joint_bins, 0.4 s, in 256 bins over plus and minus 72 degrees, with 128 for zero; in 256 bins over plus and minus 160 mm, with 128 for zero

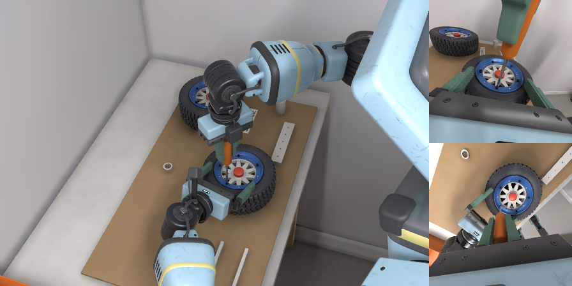R joints 105 2 -86 62 -91 93 -99, 540 20 188, 0 1 -100, -35 -94 -1, 22. L joints 66 31 -66 78 -50 43 -79, 537 15 98, 10 -96 -27, -99 -11 0, 110. Torso joints 488. Base. Camera 43 627 1078, 45 -51 -74, -78 -63 -4

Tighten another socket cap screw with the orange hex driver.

128 128 129 128 128 128 215 30 128 128 128 128 128 128 128 254 128 128 128 128
